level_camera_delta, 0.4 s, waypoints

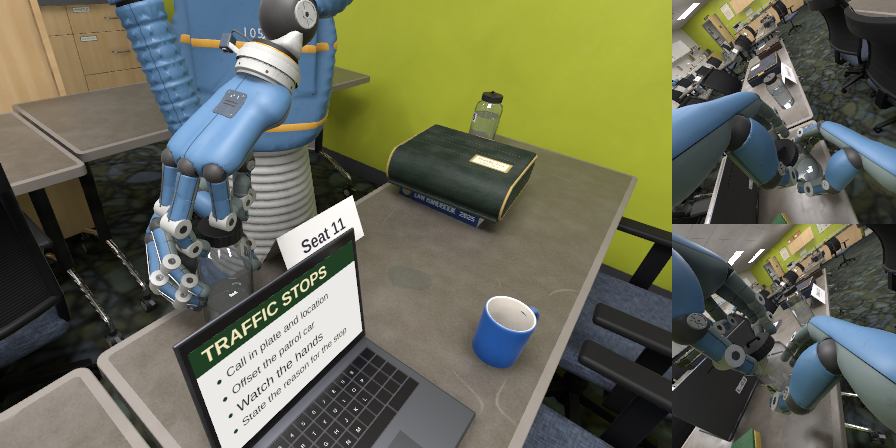R -156 462 502, 69 43 -58, -65 0 -76, 78, tips 26 23 198, 36 127 200, 7 126 200, -22 125 194. L -157 358 502, -1 100 0, 50 0 86, 72, tips 27 -26 198, 42 -123 200, 11 -124 200, -18 -65 107. Camera 559, 4 57 82, 100 -7 0

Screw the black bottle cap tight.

R500499500500499499486t502531495i500482498m500490498r500496499 L501498500500452499500t500500500i500500500m500500500r500500499
